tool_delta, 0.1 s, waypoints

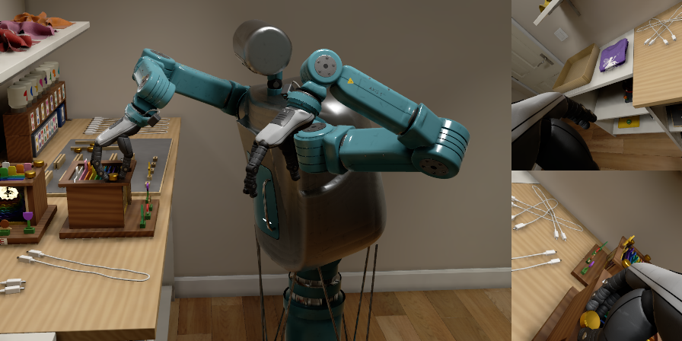R -328 484 1528, 0 100 0, -100 0 -5, 21, tips 15 29 124, 23 66 125, 6 66 125. L 34 392 1199, 0 100 0, 73 0 68, 96, tips 15 12 123, 21 -106 124, 4 -106 125. Base. Camera 638, 0 30 96, 100 -1 0

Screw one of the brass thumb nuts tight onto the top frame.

R499499500500500446500t500501500i500501500m500500500 L500501500500500501500 B500500500
